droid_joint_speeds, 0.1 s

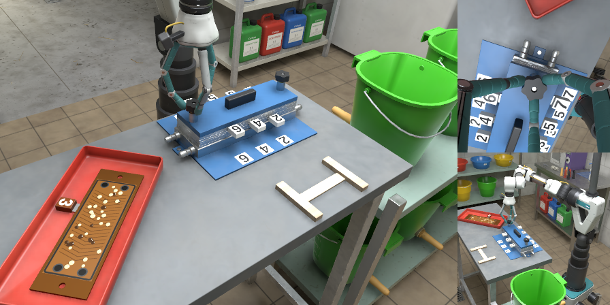R joints 129 75 -108 130 106 -96 -105, 449 -342 107, 0 0 -100, -93 35 0, 26, tips 0 -19 198, 18 9 198, -16 10 199. Torso joints 285. Base. Camera 987 -841 587, -51 58 -63, 72 69 7

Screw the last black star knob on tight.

[0.00, 0.00, 0.01, 0.03, 0.00, 0.01, 2.08, 0.94, 0.000, 0.000, 0.000, 0.000, 0.000, 0.000, 0.009, -0.010, 0.000, 0.000, 0.000, 0.000, 0.00]
